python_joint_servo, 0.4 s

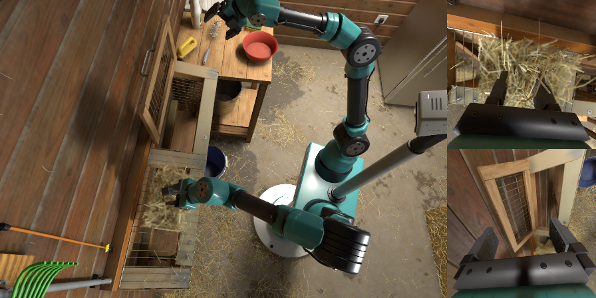R joints -20 20 67 -22 59 -86, 691 -236 1396, 64 16 -75, -73 -18 -66, 94. L joints 0 11 118 -86 24 -100, 637 350 1164, 70 17 -70, 24 -97 0, 46. Camera 427 527 2135, 10 -39 -92, -94 -34 4
right.servo_j([-0.346, 0.344, 1.168, -0.384, 1.029, -1.497])
right.gripper.move(0.094)
left.servo_j([-0.004, 0.189, 2.061, -1.500, 0.417, -1.737])
left.gripper.move(0.046)

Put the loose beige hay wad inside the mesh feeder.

left.servo_j([-0.128, 0.124, 2.023, -1.208, 0.524, -1.832])
left.gripper.move(0.037)
